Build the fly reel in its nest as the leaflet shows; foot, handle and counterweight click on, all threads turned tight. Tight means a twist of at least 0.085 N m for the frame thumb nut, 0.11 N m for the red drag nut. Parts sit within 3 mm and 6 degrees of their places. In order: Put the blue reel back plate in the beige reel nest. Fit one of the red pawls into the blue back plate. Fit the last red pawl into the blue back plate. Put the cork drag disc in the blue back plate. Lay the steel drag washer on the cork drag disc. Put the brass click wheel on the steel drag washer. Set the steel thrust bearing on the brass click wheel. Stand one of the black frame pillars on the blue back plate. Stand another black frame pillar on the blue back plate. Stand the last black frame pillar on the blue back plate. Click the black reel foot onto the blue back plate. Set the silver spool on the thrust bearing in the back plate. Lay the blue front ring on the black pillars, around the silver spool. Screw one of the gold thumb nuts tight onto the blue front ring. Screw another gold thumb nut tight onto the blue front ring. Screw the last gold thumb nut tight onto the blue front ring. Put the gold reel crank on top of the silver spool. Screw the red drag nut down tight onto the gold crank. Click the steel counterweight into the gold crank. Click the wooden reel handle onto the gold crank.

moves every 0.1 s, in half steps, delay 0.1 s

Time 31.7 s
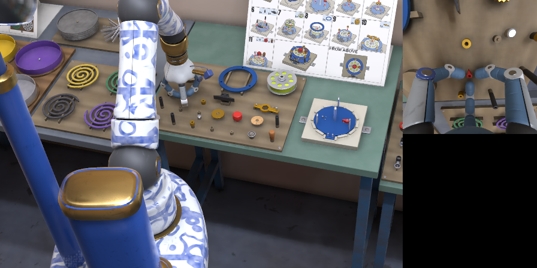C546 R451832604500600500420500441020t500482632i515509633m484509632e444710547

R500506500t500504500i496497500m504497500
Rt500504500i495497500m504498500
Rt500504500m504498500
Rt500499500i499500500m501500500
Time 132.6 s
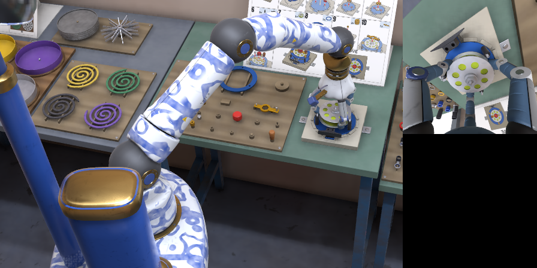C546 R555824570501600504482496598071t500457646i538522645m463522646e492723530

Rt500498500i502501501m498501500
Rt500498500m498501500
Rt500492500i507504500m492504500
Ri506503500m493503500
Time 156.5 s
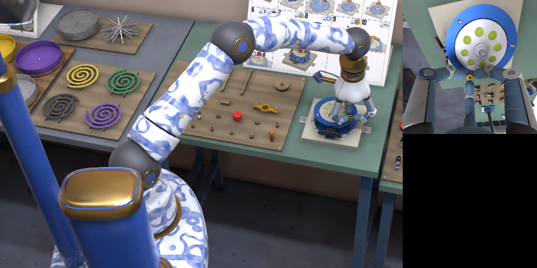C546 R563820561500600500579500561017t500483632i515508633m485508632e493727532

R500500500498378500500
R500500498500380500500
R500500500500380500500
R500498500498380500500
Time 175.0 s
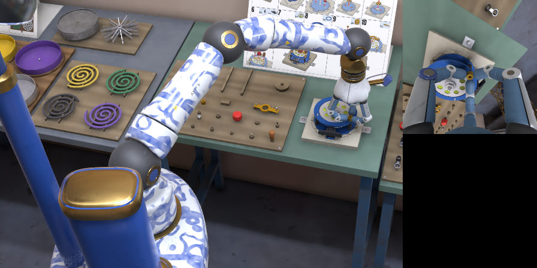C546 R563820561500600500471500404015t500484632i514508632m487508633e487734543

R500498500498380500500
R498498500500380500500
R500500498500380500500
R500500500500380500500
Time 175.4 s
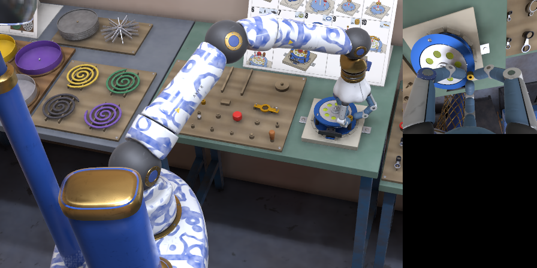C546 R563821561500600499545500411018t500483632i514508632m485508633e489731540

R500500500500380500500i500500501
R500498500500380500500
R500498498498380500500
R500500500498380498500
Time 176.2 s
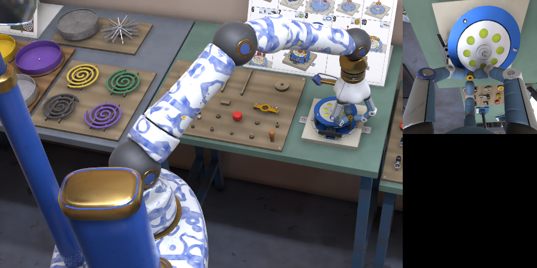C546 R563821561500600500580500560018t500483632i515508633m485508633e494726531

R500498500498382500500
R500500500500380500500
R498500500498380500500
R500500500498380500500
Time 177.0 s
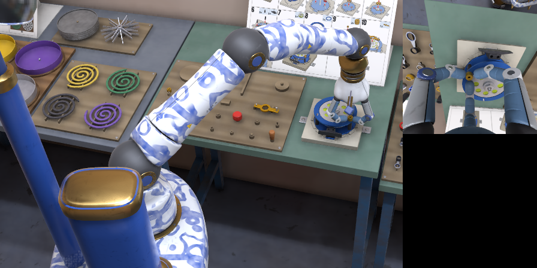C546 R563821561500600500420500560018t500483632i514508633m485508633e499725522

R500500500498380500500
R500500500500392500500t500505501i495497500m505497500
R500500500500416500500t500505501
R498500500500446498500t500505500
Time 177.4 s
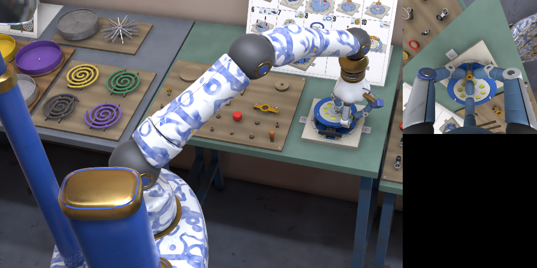C546 R563821561500600500402500482017t500483633i514508633m486508633e502725518

R498500500500476500500t500500499i499500499m505497499
R498500500500494500500t500502498i497498498m503499498
R500500500t500504497i495497496m505498496
Ri494496496m505498496
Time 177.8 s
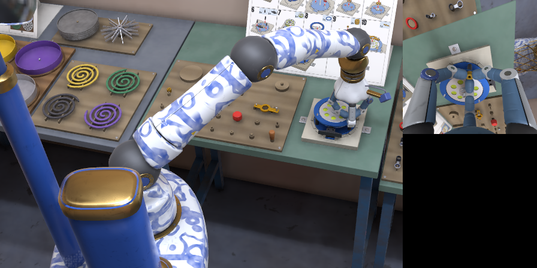C546 R563821561500600500409500458010t500486633i511506633m490505633e502725516

R500500500500514500500t500506496i492495494m507496494
R500500500500536500500t500506496i491495494m508496494
R500500500502564500500
R500500500502592500500t500507496i491494493m509496494
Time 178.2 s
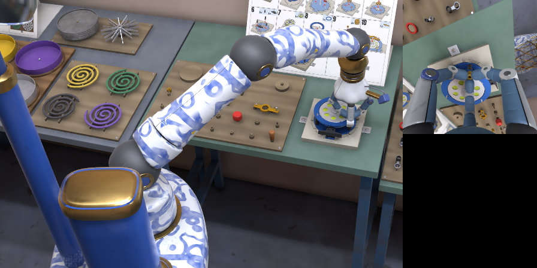C546 R563821561500600500405500469008t500487632i510506632m490505632e502725517

R500500498502610500500i489494492m510495493
R500500500502616500500t500509495i488493491m511494492
R500500500500618500500m512494491
R500500500500616502500
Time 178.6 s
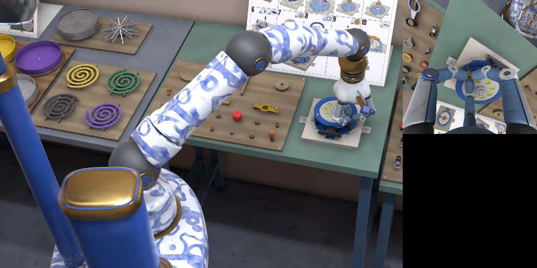C546 R563821561500600500409500541008t500487632i510506632m490505632e500724521

R500500500502618502500
R498500500502618500500e484502527
R498500500502616500500
R498500500500616500500
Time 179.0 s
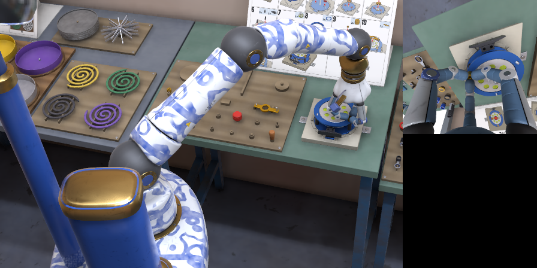C546 R563821561500600500470500596008t500488632i510506633m490506632e497725525

R498500500500618500500
R498500500502618500500
R498500500502608500500
R500500500502592500500i487492490
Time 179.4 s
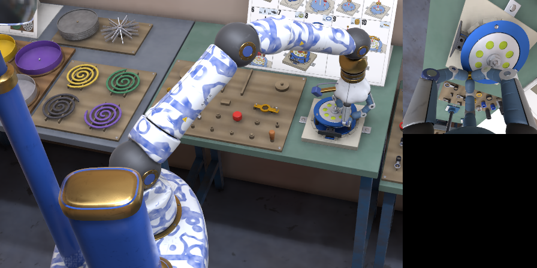C546 R563821561500600500552500586008t500488632i510506633m490506632e494726530

R500500500500580500500
R500500500500576500500
R500500500502576500500t500507495i487495490m509491491
R500500500502574500500t500506496i488496491m508491492
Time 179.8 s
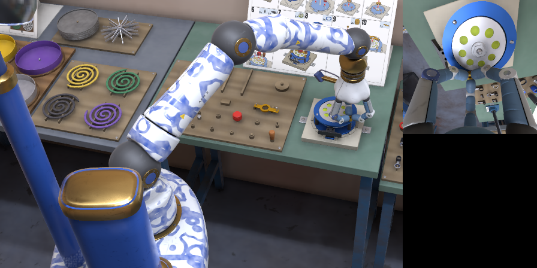C546 R563821561500600500592500540008t500488632i512504633m491508632e492727533

R500500500500576500500t500505497i488498493m506491494
R500500500500574500500
R498500500502574500500i488498492m506491493
R500500500502576500500t500506496i487498491m508489492
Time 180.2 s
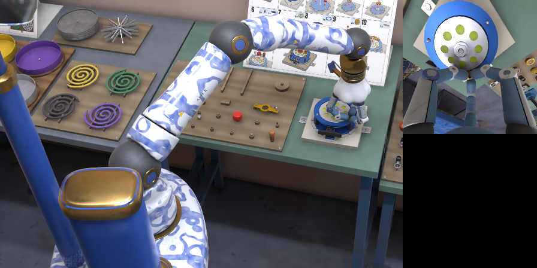C546 R563821561500600500599500487008t500488632i512503633m491508633e491728536

R500500500500576502500t500507495i486498490m508488490
R500502500500576500500t500508495i485498490m509488490e490514521
R500502500500576500500
R500500502500576500500i484498490m509487490
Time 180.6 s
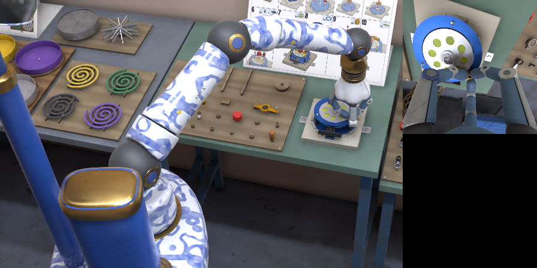C546 R563820561500600500578500437008t500488632i512503632m491508632e490730539

R500502500500576500500
R498502500500576500500
R498502500500560500500i483501489m508485490
R500502500500530500500
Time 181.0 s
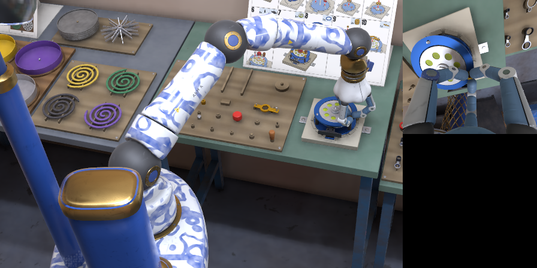C546 R563820561500600500534500406008t500488632i512501633m492510632e488732541

Ri482503489m507483489
hold
R498502500500500500500
Ri481504489m507482489
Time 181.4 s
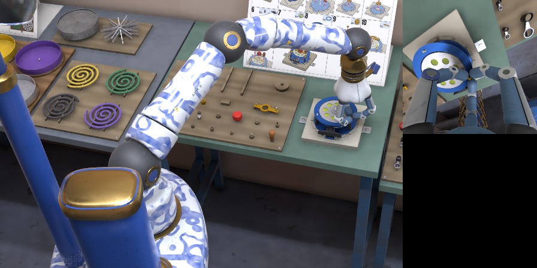C546 R563820561500600500521500402008t500488632i512501633m492510632e488733542

hold
Rt500504498i490500495m505492495
Rt500501500i501498501m501501500
Rt500500499i503498501m500502500
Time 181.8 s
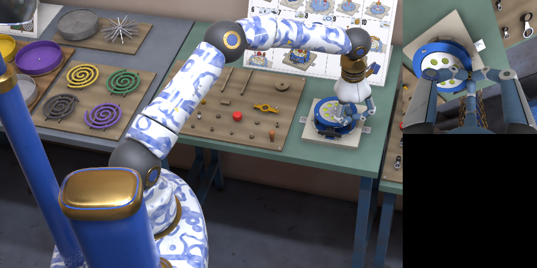C546 R563820561500600500521500402008t500488632i509506632m491508633e488732542

Rt500499500i503499501m499502500
Rt500497500i504499501m498502500
Rt500496500i505499501m497502500
R500502502500498500500t500496500i506499500m497502500
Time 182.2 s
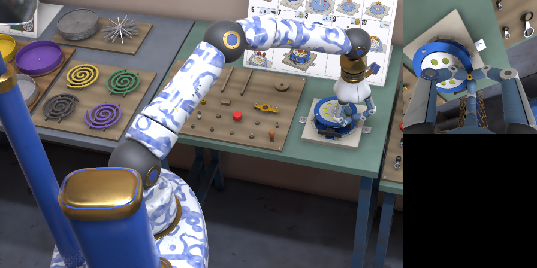C546 R563820561500600500521500402012t500486632i512505633m490511633e488732542

Rt500499500i505499500
R500490500i503501500m498500500
R498478500500498500500t500500501i500503500m498498500
R484470505500488500500t500497500i500505500m496499500
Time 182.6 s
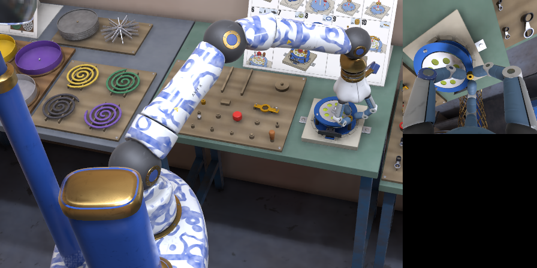C546 R563820561500600500521500402018t500484632i517504633m488512633e488732542

R465468513500476500500t500497500m496499500
R434478526500456500500
R406492538500436500500
R388506545498422500500i500501500
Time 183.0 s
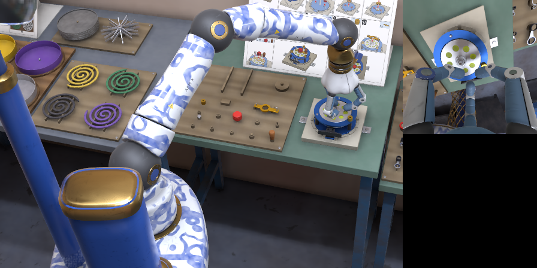C546 R556814564500600500538500407022t500481632i517509633m484510633e481725542

R377514550498416500500
R373518552498412502500
R373520552498412502500
R373520552500412502500
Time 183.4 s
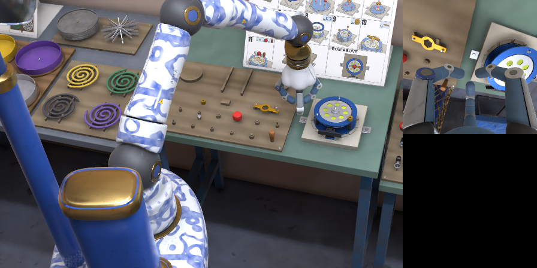C546 R531817574501600500583499445023t500481632i517510633m484510633e466714543

R371520551500414500500
R371522551500414500500
R371522551498412500500
R375520552498414502500
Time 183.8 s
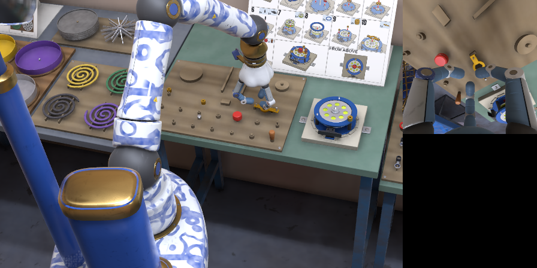C546 R501822585501600500599499513023t500481632i517510633m483510633e455708543

R373520552500414502500
R380520548500418502500
R390518545500424500500
R417514533500444500500
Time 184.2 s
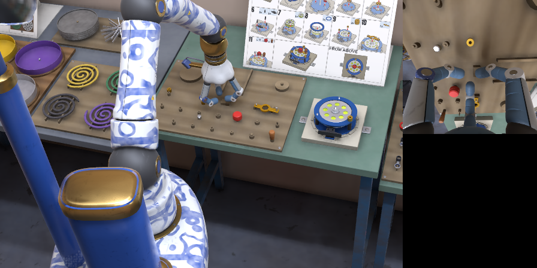C546 R475826595500600500574500568023t500481632i517510633m483510633e446707544

R446508522500464500500
R473504512500482502500
hold
hold
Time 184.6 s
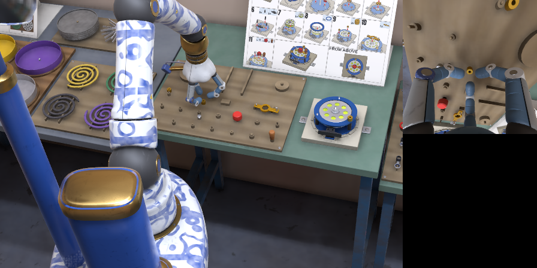C546 R465828600500600500555500583023t500481632i517510633m483510633e442708545

R500500498502500500500
hold
R500500500500500500500
hold
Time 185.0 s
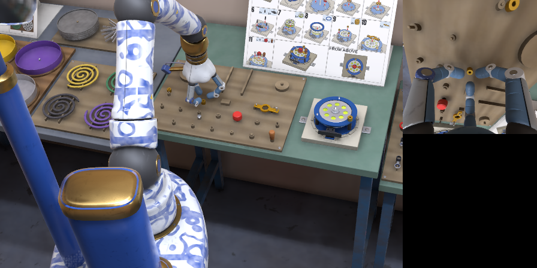C546 R465828599500600500555500583023t500481632i517510633m483510633e442708545

hold
hold
R500502498
R500508500
R500514500
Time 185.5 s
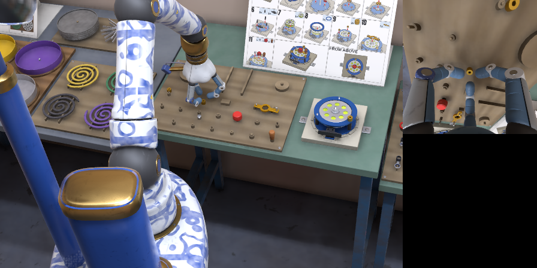C546 R465828599500600500555500583023t500481632i517510633m483510633e442708545

R500520500t500503500i497498499m502498499
R500516498t500505500i495497499m504497499
R500510500i495497500m504497500
R500506500t500504500i496498500m504497500
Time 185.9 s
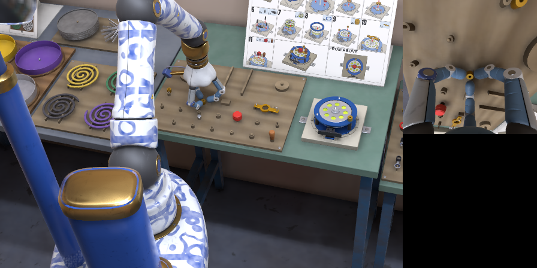C546 R465832599500600500555500583017t500484632i514508632m486508632e443710547

Rt500504500i496498500m504498500
Rt500504500i495498500m504497500
Rt500499500i499500500m501500500
Rt500501498i497498497m503498497
Rt500503497i494497495m506497495
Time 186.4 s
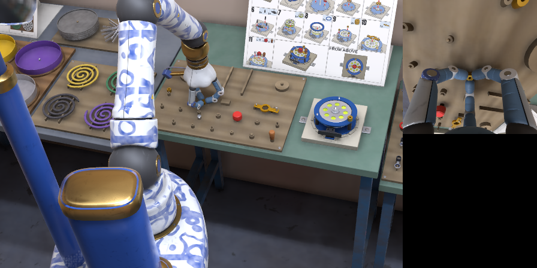C546 R465832599500600500555500583010t500487633i511506634m488507633e443710547

Rt500505496i493496494m507496494
Rt500504497
Ri494497496m506497496
Rt500503498
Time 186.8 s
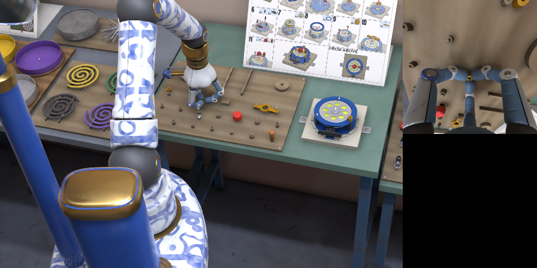C546 R465832599500600500555500583008t500488631i510505632m489506632e443710547

hold
hold
R500492500
R504482498500496500500
R520466496500484500500
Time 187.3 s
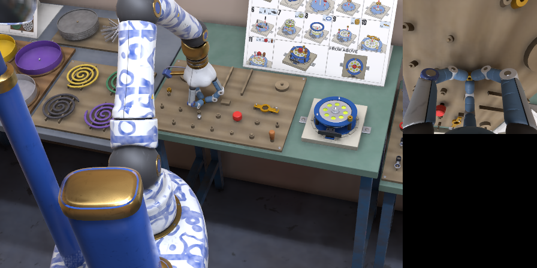C546 R465831599500600500555500583008t500488631i510505632m489506632e443710547

R541454491500468500500e518480477
R571448486500446498500
R594448482500426498500
R614460480498412498500
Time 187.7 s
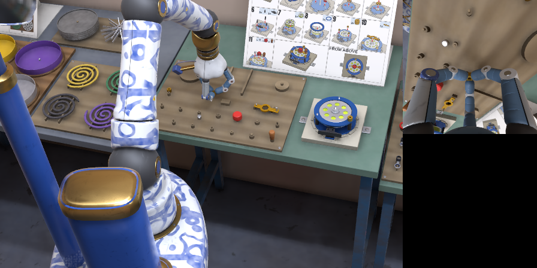C546 R476822597500600500528499596008t500488631i510505632m489506632e447706542

R622474478498406498500
R624490476498404498500
R624496476498402500500
R624498476498402500500
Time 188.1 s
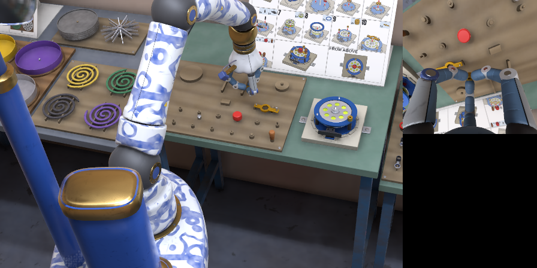C546 R501818593500600500462500593008t500488631i510505632m489506632e463706537

R624500476500402498500
R622500476500402498500
R625500474500402498500
R624500476500402498500
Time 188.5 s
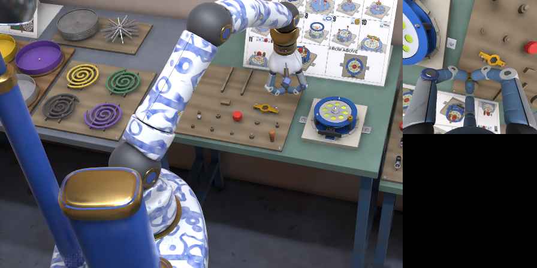C546 R527817588499600500411500546008t500488631i510505632m489506632e481713533

R620500476500404498500
R608500479500412498500
R594500482500424498500
R565500487500446498500
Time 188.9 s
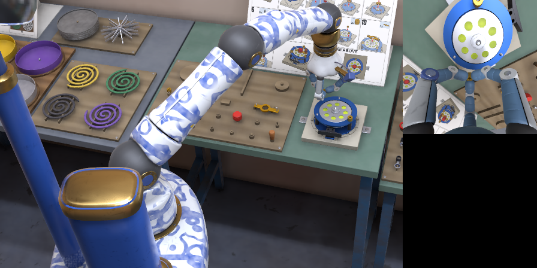C546 R551818584499600500402499482008t500488631i510505632m489506632e496727528

R541500493500466498500
R518500498m506496496
R506500501500496498500
hold
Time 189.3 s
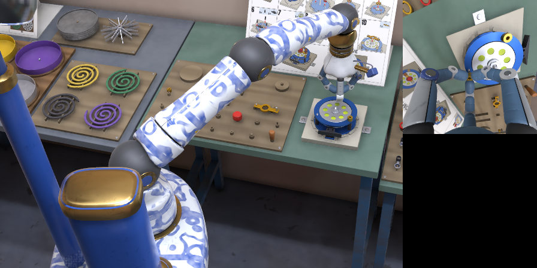C546 R558818582499600500408499461008t500487631i510505632m489506632e501735528

hold
hold
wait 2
R500502500
R500504500
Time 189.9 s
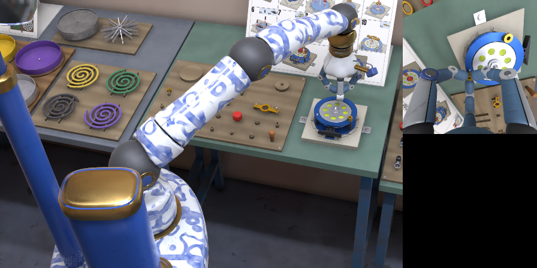C546 R558818583500600500408500461008t500487631i510505631m489506632e501735528

R500508498
R500508498
R500508500
R500508500
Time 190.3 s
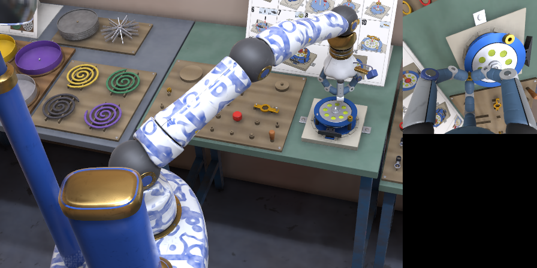C546 R558819582500600500408500461008t500487631i510505631m489506632e501735528

R500508500
R500506500
Rt500503499i495499498m505497497
Rt500502499i497499498m504497497
Ri496499498
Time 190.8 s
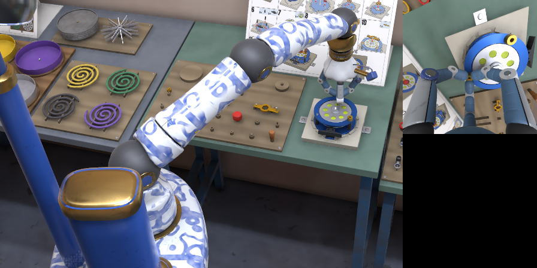C546 R558821582500600500408500461008t500487631i510505631m489506631e502736528

Rt500503499i495498497m505496497
R500502500500502500500t500504498i494498496m506496496
R500502500500522500500
R500500500502548500500
R500500500502580500500
R500502500500604500500
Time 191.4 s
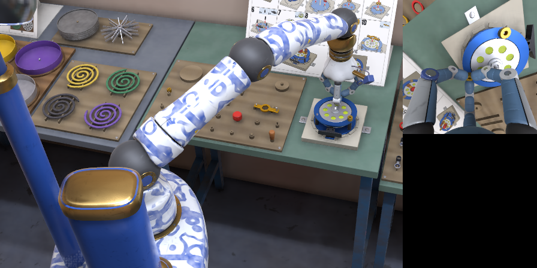C546 R558821582500600500401500483008t500487632i510505631m489506631e501736528

R500502500500616502500
R500502500502616502500
R500502500502618500500
R500500500500616500500
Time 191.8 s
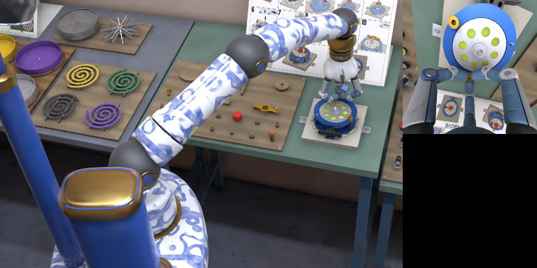C546 R558821582500600500421500561008t500487632i510505631m489506631e499735531

R500500500500618500500
R500502502502618500500
R500502500502618500500
R500500500502616502500
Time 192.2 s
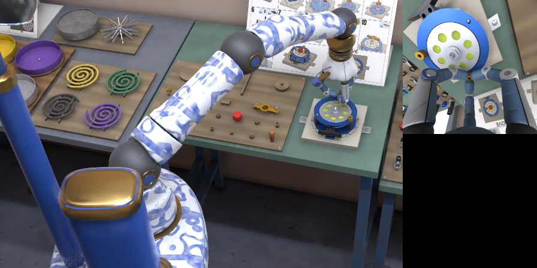C546 R558821583501600500493500600008t500487632i510505631m489506631e497735534

R500500500502618502500
R500502500502618500500
R500502500500618500500
R500500500502618502500
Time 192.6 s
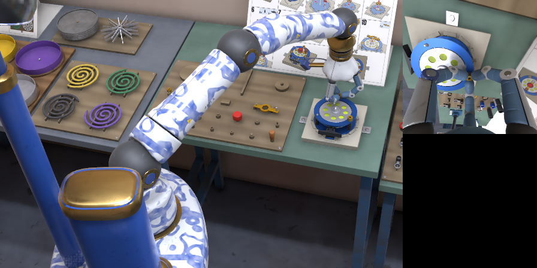C546 R559821583500600500571500571008t500488631i510506631m489506631e495735536

R500500500502616502500
R500502500502618500500
R500502500500618500500
R500500500500618500500
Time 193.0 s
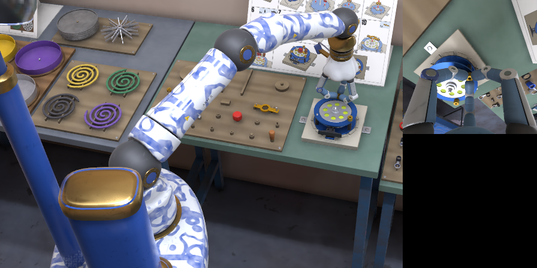C546 R559821583500600500600500494008t500488631i510506631m489506631e493737539

R500500500502616500500
R500500500502616500500
R500500500502616500500
R500502500500616500500
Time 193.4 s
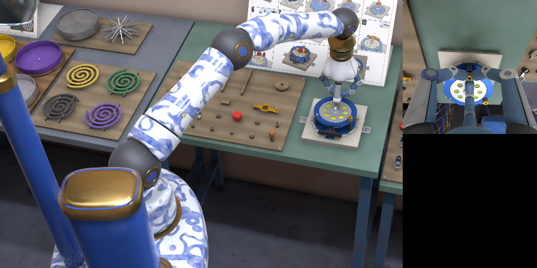C546 R559821582500600500570500428008t500488632i510506631m489506631e491738541

R500502500500618500500
R500502500500618500500
R500500500502618500500i495497497
R500502500502614500500t500503498i496498498m504497497
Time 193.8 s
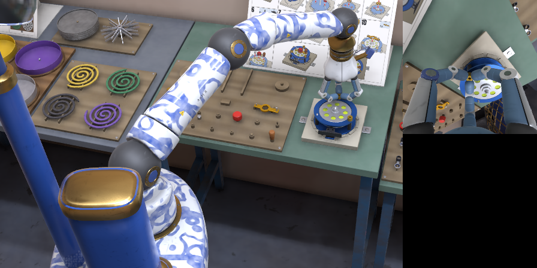C546 R559821582500600500493500400008t500488632i510506631m489506631e490739544

R500502500500594500500t500501499i499499499m502499499
R500500500500566500500t500499500i500501500m499500500
R500498500500512500500i501501500m499501500
R500494500500462500500t500498500i501501500m498501500
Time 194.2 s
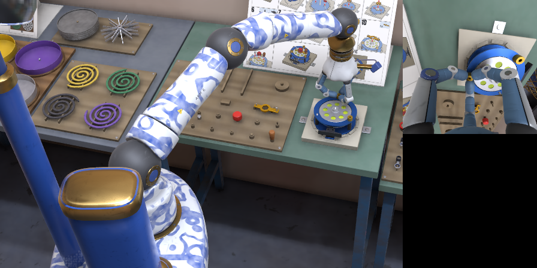C546 R559821582500600500431500428010t500487632i511506632m488507632e488740545

R500494500498420500500t500498500i501501500m498501500
R500496500498394500500t500498500
R500500500500380500500i502502500e504496494
R500500500500378500500
